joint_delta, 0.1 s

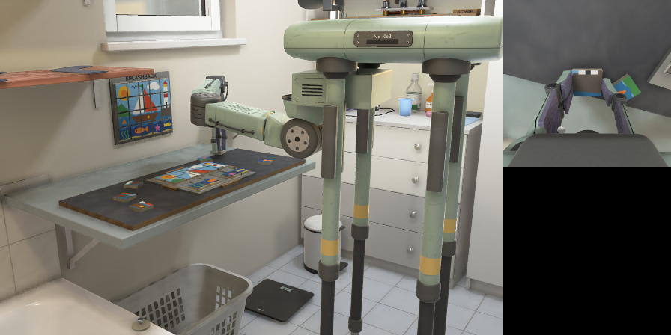R joints 2 97 86 66 -95 -96 104, 745 -370 55, 0 0 -100, -13 99 0, 46. Torso joints 617. Base. Camera -276 1239 490, 46 -85 -26, -88 -47 -2

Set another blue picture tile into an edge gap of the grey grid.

R468518498551478497353492 B500500500
